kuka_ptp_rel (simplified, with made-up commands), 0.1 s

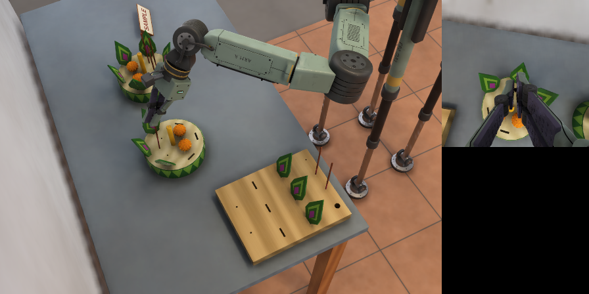R joints -61 103 78 102 102 77 -55, 846 88 923, 57 9 -82, 17 -98 2, 3. Torso joints 554. Base. Camera 933 844 1913, -17 -51 -84, -90 42 -7

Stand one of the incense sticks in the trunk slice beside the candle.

PTP_REL {A1 -0.08, A2 -0.15, A3 0.16, A4 0.17, A5 0.19, A6 -0.13, A7 -0.11}
GRIP(0.0)
